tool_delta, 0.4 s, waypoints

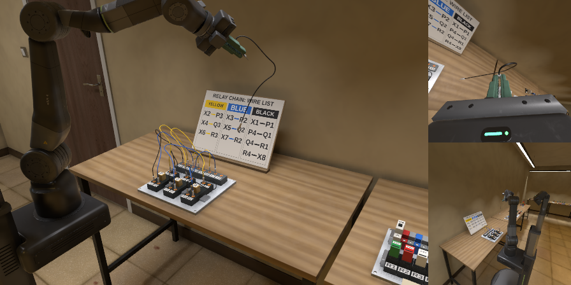R 67 135 967, 71 59 37, 69 -69 -21, 5. Base. Camera 677, -2 39 92, 100 5 0

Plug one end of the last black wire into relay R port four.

R422534519501490488495 B500499500
